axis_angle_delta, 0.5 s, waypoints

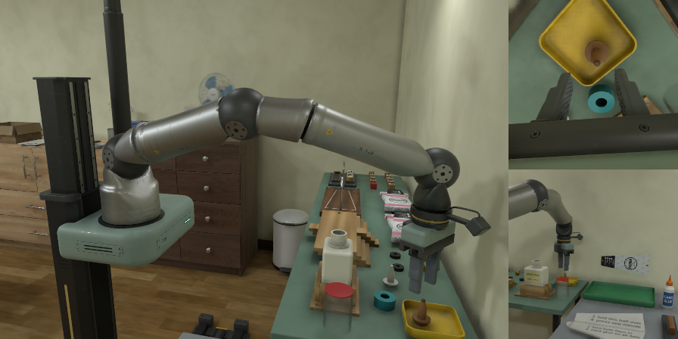R 731 -100 89, 0 0 -100, -63 -77 0, 44. Camera 577 -810 466, -24 94 -23, 97 25 0

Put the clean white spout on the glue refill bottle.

position: -4.0 12.8 -0.2; rotation: -0.04 0.00 1.00 9.0; gripper: 4.4
